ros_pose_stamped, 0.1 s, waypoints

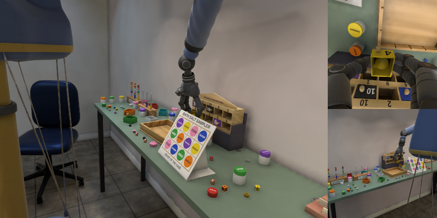R 537 -571 133, 25 -7 -97, 37 93 3, 48, tips 0 -36 176, 15 35 178, -15 35 178. Base. Camera -453 -1041 442, 81 53 -26, 55 -83 4
pose: {position: {x: 0.5366, y: -0.5715, z: 0.1332}, orientation: {x: 0.190, y: 0.973, z: -0.012, w: 0.131}}
gripper: {position: 0.0480}
thumb: {thumb_x: 0.0000, thumb_y: -0.0358, thumb_z: 0.1763}
index: {index_x: 0.0152, index_y: 0.0348, index_z: 0.1780}
middle: {middle_x: -0.0152, middle_y: 0.0347, middle_z: 0.1779}
base: {forward: 0.0000, left: 0.0000, turn_left: 0.000}

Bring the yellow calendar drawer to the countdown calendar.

pose: {position: {x: 0.5448, y: -0.5546, z: 0.1300}, orientation: {x: 0.204, y: 0.970, z: -0.018, w: 0.133}}
gripper: {position: 0.0337}
thumb: {thumb_x: 0.0000, thumb_y: -0.0226, thumb_z: 0.1729}
index: {index_x: 0.0152, index_y: 0.0248, index_z: 0.1756}
middle: {middle_x: -0.0152, middle_y: 0.0238, middle_z: 0.1758}
base: {forward: -0.0002, left: -0.0001, turn_left: 0.000}
